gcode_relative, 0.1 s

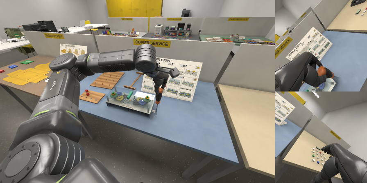R 406 -412 222, 42 2 -91, 91 4 42, 96, tips 15 -12 123, 21 106 124, 4 106 125, -13 107 122, -28 104 102. L 463 208 258, 0 0 -100, -100 10 0, 12, tips 14 -26 124, 16 -61 125, 7 -45 62, -11 -43 56, -22 -42 51. Base. Head 37 38. Camera 81 51 588, 60 47 -64, 60 -80 -3

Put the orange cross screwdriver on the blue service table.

T1 G91 G1 X0.3 Y-0.3 Z-0.2
T2 G91 G1 X0.1 Y-7.2 Z-6.1 A0.0 B0.0 C3.8 S0.0
